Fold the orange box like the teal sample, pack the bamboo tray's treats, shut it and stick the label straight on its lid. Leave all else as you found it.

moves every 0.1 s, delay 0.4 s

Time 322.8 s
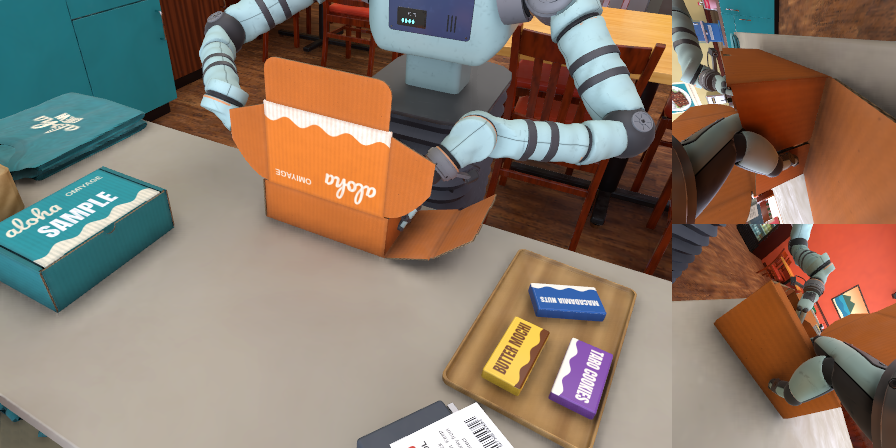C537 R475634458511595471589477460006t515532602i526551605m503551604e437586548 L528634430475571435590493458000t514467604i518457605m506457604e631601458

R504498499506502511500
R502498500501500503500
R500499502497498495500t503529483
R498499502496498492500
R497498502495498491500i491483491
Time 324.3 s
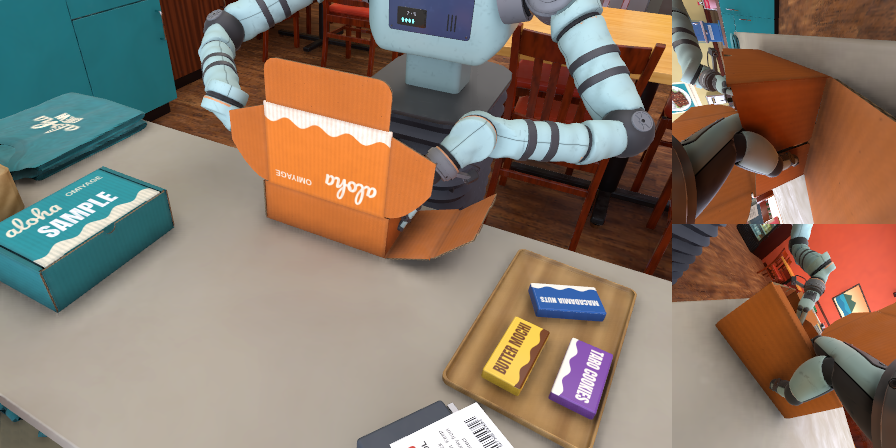C537 R475634458511595472589478460004t514532603i518549604m503549604e437585547 L528634430475571435590493458000t514467604i518457605m506457604e631601458

R501497502t504528483i502486494
R501496502
hold
hold
hold
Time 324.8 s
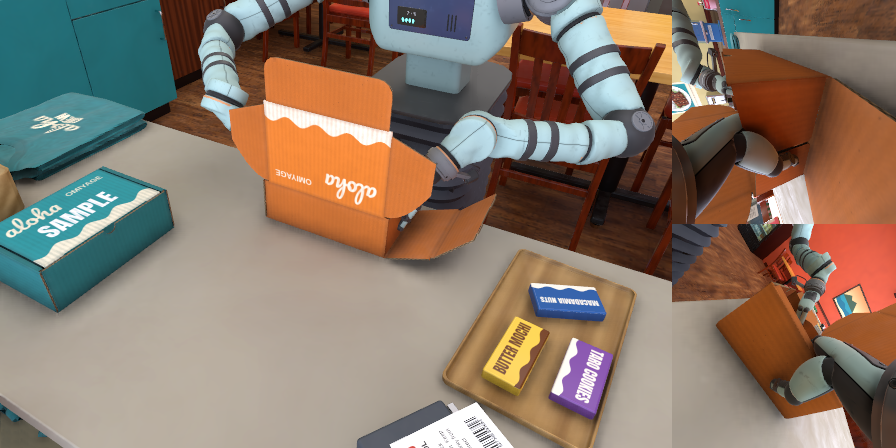C537 R475634458511595472589478460003t514533602i514548603m504549604e437585547 L528634430475571434590493458000t514467604i518457606m506457604e631601458

R502497502495500502500t503521489i502490496m499496498
R503498503491500506500t501515494i502495498m499498499
R503498503490500507500t500511496i502497499m499499500
R502498502490501508500t499508497i500498499m500500499 L501501500
R502499502489501509500t498506498i500498499m500500499
R503500502490501509500t498504499i500498500
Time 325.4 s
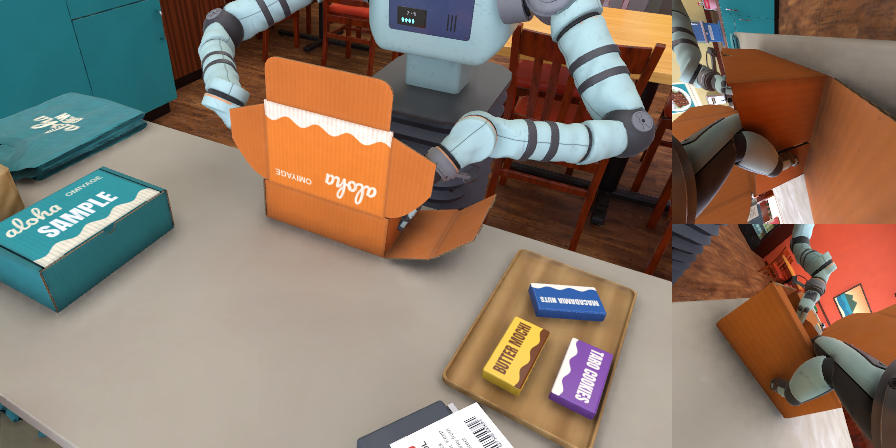C537 R475634458508595471589480460003t514533602i515549604m504549604e436584548 L528634430475571435590493458000t514467604i518457605m506457604e631601458

R502501501494501506500m500498500
R502505501498501504500t498505499
R501508501500501503500
R501509501500501503500
R500510501500501504500t500503499i500496499m500498500
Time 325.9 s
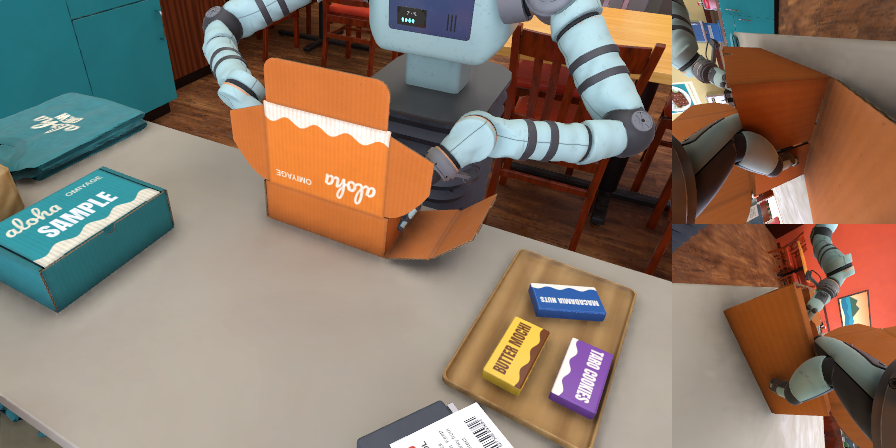C537 R476633458493589455591487461007t514532603i517551604m504551604e435585553 L528634430475571434590493458000t514467604i518457605m506457604e631601458

R500512501500501505500
R500513501501502506500i500496499
R500515501501503507500e501502496
Re501503498
hold
